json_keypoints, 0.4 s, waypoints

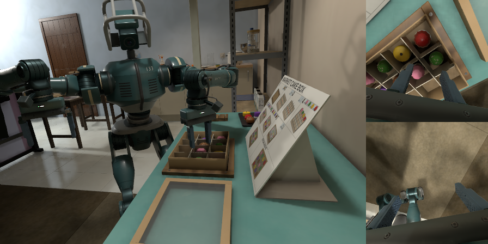R 397 -339 162, 0 0 -100, -1 -100 0, 110. L 522 113 88, 1 1 -100, 13 -99 -1, 54. Base. Camera 1153 -169 373, -90 32 -29, 36 93 -9
{"right": {"points": [397.2, -339.0, 282.4, 397.9, -273.8, 162.5, 396.8, -403.8, 162.3]}, "left": {"points": [521.8, 112.5, 207.8, 527.2, 76.4, 87.6, 517.6, 150.0, 88.0]}, "base": [0.0, 0.0, 0.000]}

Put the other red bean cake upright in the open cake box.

{"right": {"points": [396.9, -338.3, 283.4, 397.7, -273.2, 163.4, 396.7, -403.2, 163.3]}, "left": {"points": [430.4, 239.8, 213.6, 435.3, 202.9, 93.6, 425.1, 276.4, 93.6]}, "base": [0.1, -0.2, 0.000]}
